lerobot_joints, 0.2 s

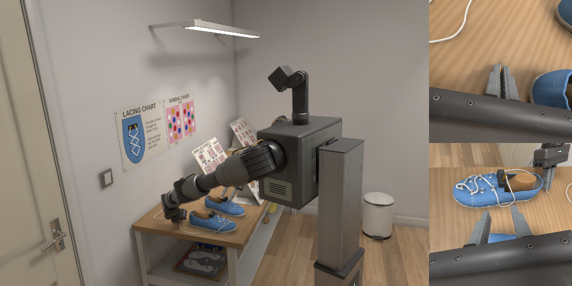R joints 85 32 -124 94 -10 12 38, 542 -82 131, 7 73 -68, 88 27 39, 36. L joints 64 11 -101 33 -20 21 -114, 731 105 18, 40 -58 -71, -82 -57 0, 4. Torso joints 847. Base. Camera -529 1066 852, 68 -69 -25, -72 -69 -7
{"right_j1.pos": 85.4, "right_j2.pos": 32.1, "right_j3.pos": -124.4, "right_j4.pos": 94.0, "right_j5.pos": -9.6, "right_j6.pos": 12.4, "right_j7.pos": 37.6, "right_grip.pos": 33, "left_j1.pos": 64.1, "left_j2.pos": 10.9, "left_j3.pos": -101.4, "left_j4.pos": 32.6, "left_j5.pos": -19.8, "left_j6.pos": 20.9, "left_j7.pos": -113.9, "left_grip.pos": 4, "t1.pos": 847.2, "forward.pos": 0.0, "left.pos": 0.0, "turn_left.pos": 0.0}

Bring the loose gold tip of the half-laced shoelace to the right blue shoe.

{"right_j1.pos": 84.4, "right_j2.pos": 31.4, "right_j3.pos": -123.7, "right_j4.pos": 94.4, "right_j5.pos": -9.5, "right_j6.pos": 12.0, "right_j7.pos": 38.7, "right_grip.pos": 33, "left_j1.pos": 68.4, "left_j2.pos": 19.9, "left_j3.pos": -100.5, "left_j4.pos": 52.2, "left_j5.pos": -24.8, "left_j6.pos": 10.3, "left_j7.pos": -112.2, "left_grip.pos": 0, "t1.pos": 847.2, "forward.pos": 0.0, "left.pos": 0.0, "turn_left.pos": 0.0}
